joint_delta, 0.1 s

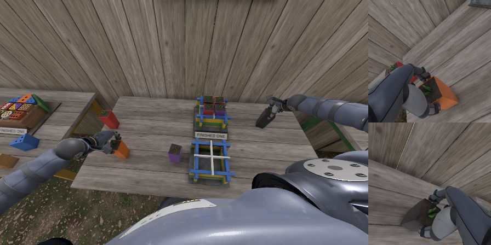R joints 38 88 -69 86 51 -34 66, 446 -646 126, 0 0 -100, 76 -65 0, 51, tips 15 12 124, 23 78 125, 6 78 125, -10 40 63, -21 39 57. L joints 28 64 -53 119 39 -51 36, 467 250 127, 0 0 -100, -94 34 0, 51, tips 15 -13 124, 23 -79 125, 7 -79 125, -10 -40 62, -21 -39 55. Torso joints 801. Base. Camera 120 -19 702, 56 -15 -82, -26 -97 0

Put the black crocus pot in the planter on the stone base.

R505516507519511488492485t501518498i500490499m500490498r500500498l501501498 L512509506515519487494485t500482497i499510499m500509498r500500497l500500498 B500500500
